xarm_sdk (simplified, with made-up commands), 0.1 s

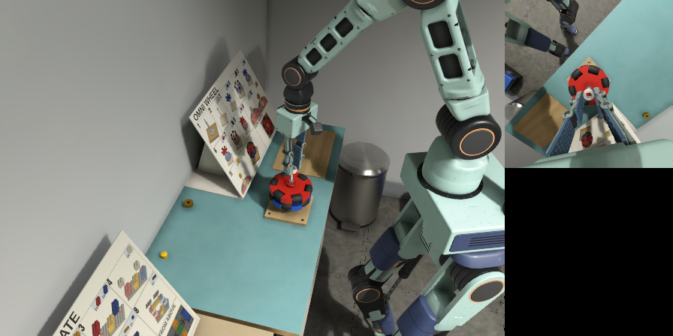R 371 -179 167, 0 0 -100, 78 62 1, 23. Base. Camera 603 796 996, -10 -76 -65, -99 12 0
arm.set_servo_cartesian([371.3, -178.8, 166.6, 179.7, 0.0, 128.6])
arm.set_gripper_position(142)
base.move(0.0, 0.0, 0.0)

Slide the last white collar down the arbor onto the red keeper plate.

arm.set_servo_cartesian([371.9, -179.2, 163.2, 179.7, 0.0, 128.6])
arm.set_gripper_position(0)
